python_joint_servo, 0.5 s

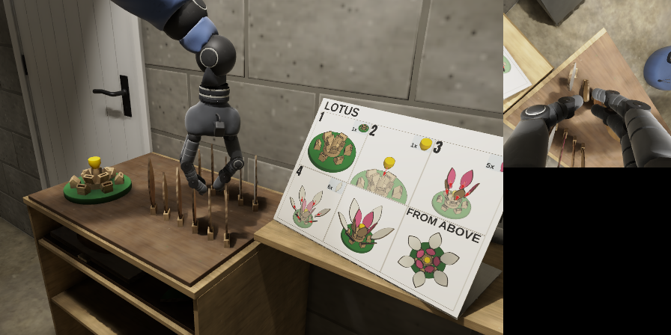R joints 27 126 -91 76 -39 47 -27, 8 -1104 150, 1 7 -100, 4 100 7, 14, tips 0 -19 176, 15 17 179, -15 18 178. Torso joints 660. Base. Camera -790 -1012 511, 90 -21 -38, -22 -98 1
arm.servo_j([0.478, 2.199, -1.591, 1.327, -0.684, 0.814, -0.477])
arm.gripper.move(0.014)
arm.move_thumb(0.000, -0.019, 0.176)
arm.move_index(0.015, 0.017, 0.179)
arm.move_middle(-0.015, 0.018, 0.178)
torso.move(0.660)
base.move(0.000, 0.000, 0.000)

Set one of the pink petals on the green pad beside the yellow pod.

arm.servo_j([0.511, 2.174, -1.618, 1.337, -0.667, 0.769, -0.454])
arm.gripper.move(0.006)
arm.move_thumb(0.000, -0.015, 0.176)
arm.move_index(0.015, 0.012, 0.178)
arm.move_middle(-0.015, 0.015, 0.178)
